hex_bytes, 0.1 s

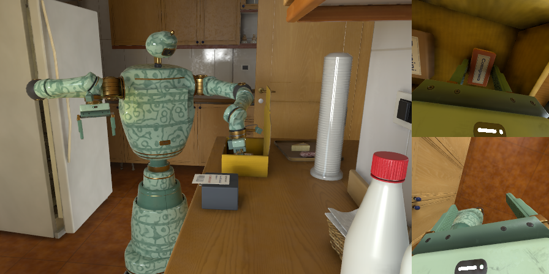R -430 300 1196, 14 94 -30, -91 1 -40, 110. L 151 431 1191, 17 98 -3, -13 0 -99, 53. Base. Camera 451, 0 25 97, 100 0 0

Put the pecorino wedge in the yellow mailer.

8008008008008008000008098037CD80080080085B800800800
